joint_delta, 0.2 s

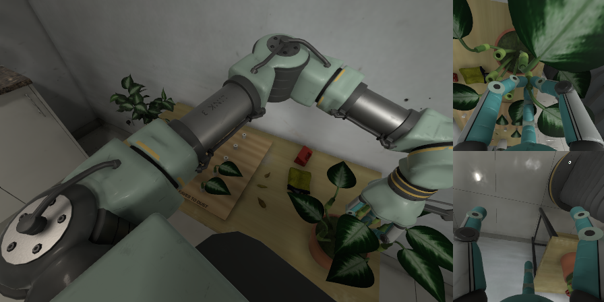R joints 81 98 -94 137 -128 96 111, 252 -431 200, 0 0 -100, 17 99 0, 142, tips 0 -82 147, 71 41 147, -71 41 147. L joints 101 3 -102 95 -105 92 -70, 427 -75 263, -3 -1 -100, -68 -73 3, 7, tips 0 12 146, 9 -5 146, -10 -6 146. Torso joints 394. Base. Head 40 46. Camera 86 48 700, 53 45 -72, 64 -77 0

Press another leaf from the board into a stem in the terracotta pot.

R500499500499500500500500 L491499494500493493505493t500489494i489506494m511509493
